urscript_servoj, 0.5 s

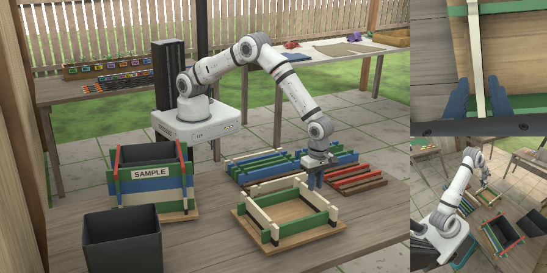R joints -10 55 80 0 45 20, 687 113 128, -1 0 -100, -17 -99 0, 24. Torso joints 597. Base. Camera 1488 -856 880, -77 49 -41, 55 83 -3
servoj([-0.1773, 0.9600, 1.3938, 0.0036, 0.7927, 0.3476])
rq_move(198)
set_torso([0.597])
set_base([0.000, 0.000, 0.0000])

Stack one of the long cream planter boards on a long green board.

servoj([-0.2410, 0.8060, 1.6038, 0.0106, 0.7987, 0.1402])
set_base([0.000, 0.000, 0.0001])
